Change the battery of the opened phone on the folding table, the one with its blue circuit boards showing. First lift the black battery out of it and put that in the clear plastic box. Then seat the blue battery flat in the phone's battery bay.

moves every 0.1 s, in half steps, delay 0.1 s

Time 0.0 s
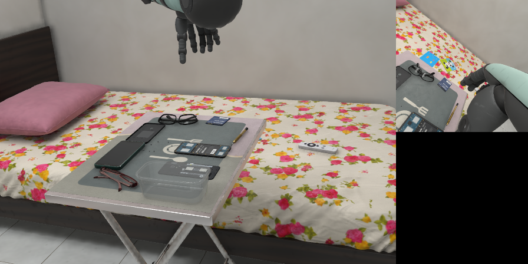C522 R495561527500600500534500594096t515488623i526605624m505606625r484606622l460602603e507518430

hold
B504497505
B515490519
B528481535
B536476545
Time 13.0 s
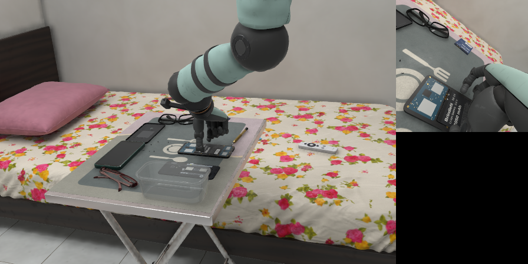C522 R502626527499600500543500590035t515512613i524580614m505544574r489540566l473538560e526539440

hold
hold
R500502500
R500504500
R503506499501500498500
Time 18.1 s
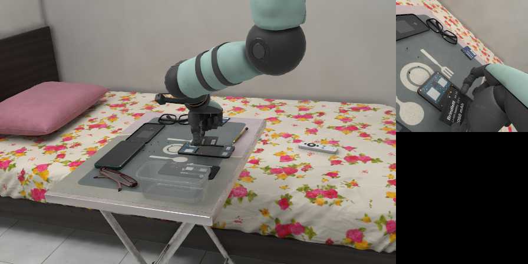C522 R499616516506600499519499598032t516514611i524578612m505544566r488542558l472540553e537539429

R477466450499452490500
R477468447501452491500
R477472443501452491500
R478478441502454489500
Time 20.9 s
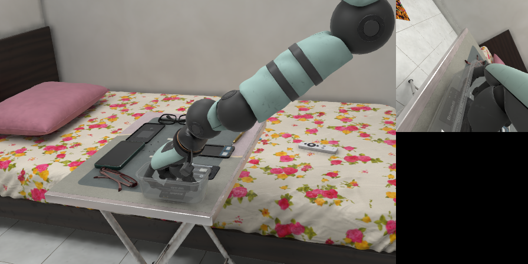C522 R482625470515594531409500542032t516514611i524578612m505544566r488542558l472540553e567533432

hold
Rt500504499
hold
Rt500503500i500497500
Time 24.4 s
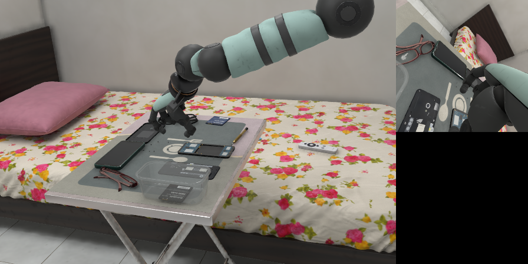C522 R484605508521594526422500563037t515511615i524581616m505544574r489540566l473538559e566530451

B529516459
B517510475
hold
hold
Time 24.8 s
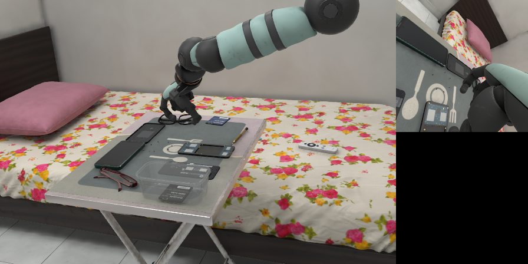C522 R488605525524594524430500571037t515511615i524581616m505544574r489540566l473538559e563529461

hold
hold
hold
hold
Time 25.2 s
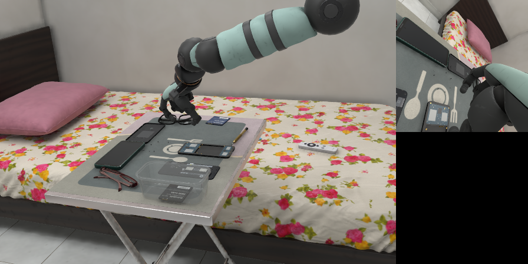C522 R488605524524594524429500571037t515511615i524581616m505544574r489540566l473538559e563530461

hold
R505502510499500502500
R509506520498498503500
R509506523496498502500
R510506525496498502500
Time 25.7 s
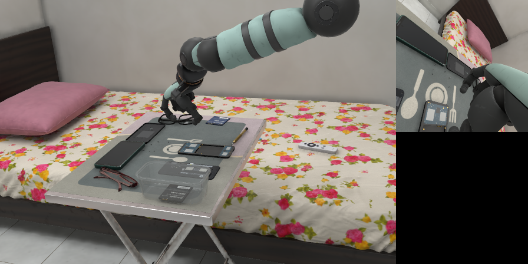C522 R489606527523595523429500570037t515511615i524581616m505544574r489540566l473538559e557530449

R509506527498496503500
R513506525498496503500
R513506527497498505500
R511506531497498505500
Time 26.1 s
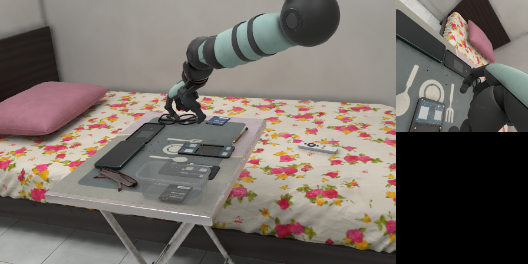C522 R491607532521595521427501569037t515511615i524581616m505544574r489540566l473538559e546530440

R514506530498498503500
R514506530496498502500
R514508530495498504500
R519510545494496506500
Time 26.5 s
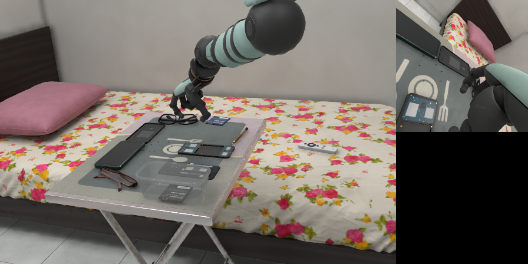C522 R494609538518596519426500567037t515511615i524581616m505544574r489540566l473538559e532533439

R526514557493494507500
R528516568493494507500
R534520576490494508500
R539522587487492509500
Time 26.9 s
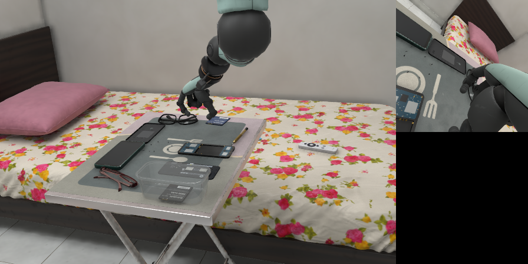C522 R498612550513598515424500565037t515511615i524581616m505544574r489540566l473538559e520537452

R541526595486490510500
R539530591486492510500
R534532576490492508500
R527536562490492508500
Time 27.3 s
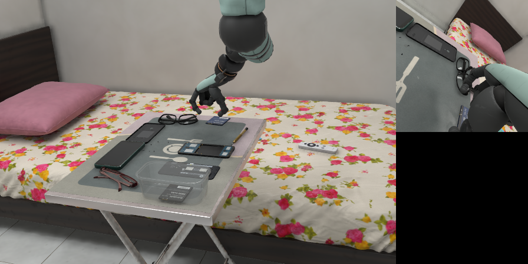C522 R507618570505600506420500560037t515511615i524581616m505544574r489540566l473538559e525539482

R521536549491496506500
R515526536495498504500
R506518516
R502510504
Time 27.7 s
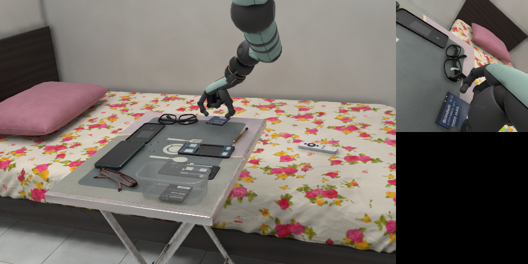C522 R511625582500600500417500556037t515511615i524581616m505544574r489540566l473538559e532533505

hold
hold
hold
hold
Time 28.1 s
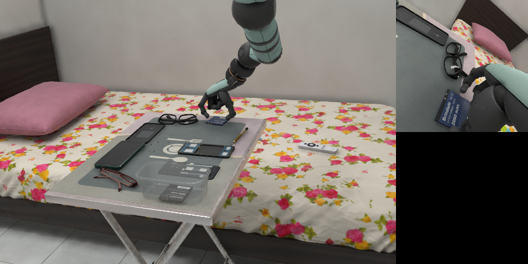C522 R512626582500600500417500556037t515511615i524581616m505544574r489540566l473538559e532533505

R500504500
R499508502498498499500
R497508501
R497506501
R499506497
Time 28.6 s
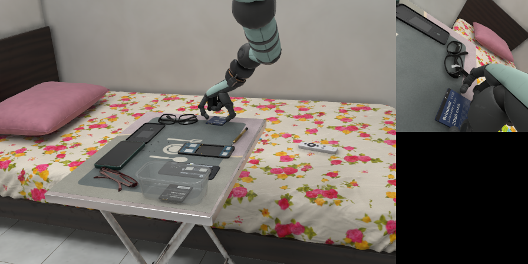C522 R511627583501600500417501555037t515511615i524581616m505544574r489540566l473538559e533533507

R501504498
R502504501
R500504500
R500504500
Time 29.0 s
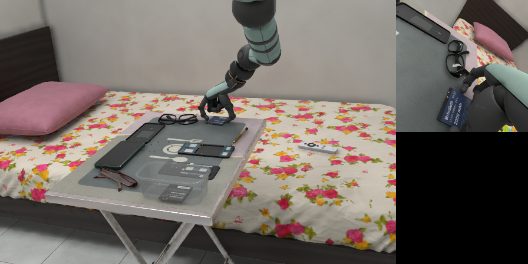C522 R511628582500600499417501555037t515511615i524581616m505544574r489540566l473538559e533532507

R500506500
R500500500i500501501
Rt499501500
hold
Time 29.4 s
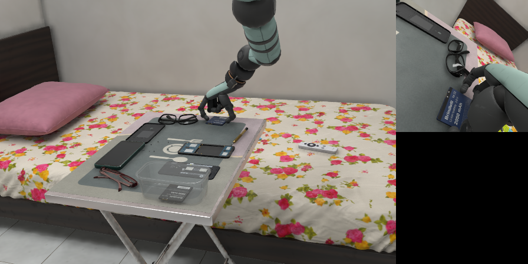C522 R511628582501600499417501555037t516510615i524581616m505544574r489540566l473538559e533532508

hold
Ri500501500
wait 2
R498502499i500501500
R499506497
hold
Ri500502501
Rt500499500
hold
Rt501500499i500500499
R499506497t501504495i500496495
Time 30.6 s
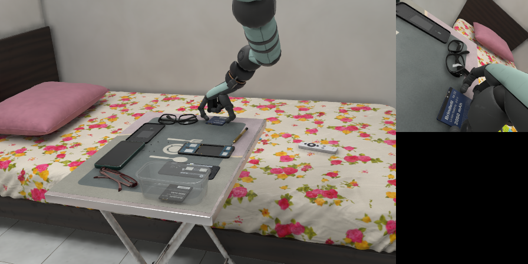C522 R511629582500600500417500555037t515511614i524582615m505544574r489540566l473538559e533532507

Rt501503500i500498500
R500504500t500505499i500495499m500500497r500500498l500500498
R501502503t500504500i500496500r500500497
Rt500505499m500500497l500500497
